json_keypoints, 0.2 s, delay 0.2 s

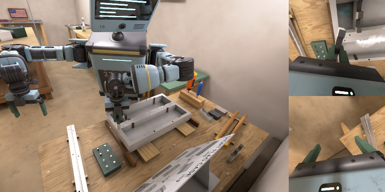R 436 -381 158, 1 0 -100, -17 99 0, 110. L 429 35 140, 0 -1 -100, -26 96 -1, 14. Base. Camera 982 138 643, -84 4 -54, 1 100 6
{"right": {"points": [435.5, -380.8, 278.0, 447.4, -444.9, 158.1, 425.1, -316.8, 157.9]}, "left": {"points": [428.6, 37.0, 260.2, 424.3, 51.9, 140.0, 433.3, 18.8, 140.5]}, "base": [0.0, 0.0, 0.000]}

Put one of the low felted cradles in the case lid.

{"right": {"points": [435.3, -380.9, 278.2, 447.3, -445.1, 158.3, 425.0, -317.0, 158.0]}, "left": {"points": [430.3, 126.5, 263.5, 425.1, 133.5, 143.4, 435.6, 116.4, 143.6]}, "base": [0.0, -0.2, 0.000]}
